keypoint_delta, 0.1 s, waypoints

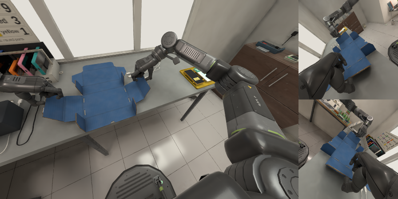R -8 364 401, -16 99 -7, -90 -17 -41, 25, tips 16 19 106, 16 75 108, 6 44 75, -10 40 66, -22 39 60. L -361 364 242, 16 98 7, -90 17 -40, 26, tips 16 -19 107, 16 -75 107, 6 -44 74, -10 -40 66, -21 -39 60. Base. Head -24 40. Camera 445, 8 79 61, 100 -10 0

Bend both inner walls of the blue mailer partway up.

R465475485495499499503500502t500500500i500500500m500500501r500500499l500499501 L535475516504499502496501498t500498499i500499500m500500502r500500500l500500501 B500500500 E501500
